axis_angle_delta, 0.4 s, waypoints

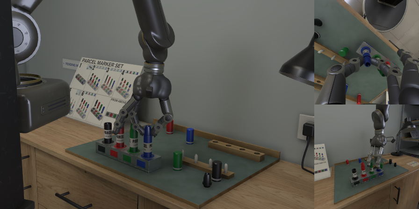R 407 -205 138, -1 7 -100, -17 98 7, 13, tips 0 -17 174, 30 94 176, 0 19 177, -30 95 176. Base. Camera -653 -564 480, 93 29 -23, 31 -95 2

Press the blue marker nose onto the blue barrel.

position: -0.1 0.0 0.6; rotation: -0.45 0.89 -0.02 0.3; gripper: 1.8; thumb: 0.0 -0.4 0.0; index: 0.0 0.0 0.0; middle: 0.0 0.4 0.1; ring: 0.0 0.1 0.0
base: 0.0 0.0 0.0
